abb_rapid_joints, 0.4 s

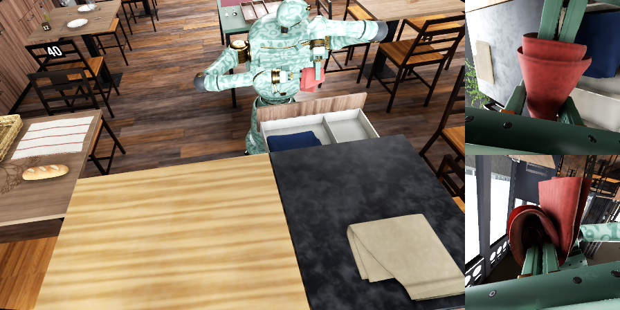R joints 106 46 -77 122 124 -10 128, 509 25 1072, 18 98 3, -88 17 -45, 4. L joints 138 28 -80 114 127 -116 25, 523 66 1059, 57 -7 -82, -80 17 -57, 41. Torso joints 147. Base. Camera 1580 -350 1780, -68 0 -74, 10 99 -9
T_ROB_R: MoveAbsJ [105.5,46.0,-77.5,121.5,124.3,-10.3,127.7], vmax, fine, tool0;
T_ROB_R: g_MoveTo 4.1;
T_ROB_L: MoveAbsJ [137.9,28.0,-80.2,114.1,127.1,-115.8,24.5], vmax, fine, tool0;
T_ROB_L: g_MoveTo 41.1;
Set_torso [146.5];
Set_base [0.0,0.0,0.0];

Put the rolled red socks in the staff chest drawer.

T_ROB_R: MoveAbsJ [105.5,46.0,-77.4,121.5,124.3,-10.4,127.7], vmax, fine, tool0;
T_ROB_R: g_MoveTo 4.4;
T_ROB_L: MoveAbsJ [138.0,28.1,-80.3,114.5,127.0,-115.9,24.8], vmax, fine, tool0;
T_ROB_L: g_MoveTo 31.2;
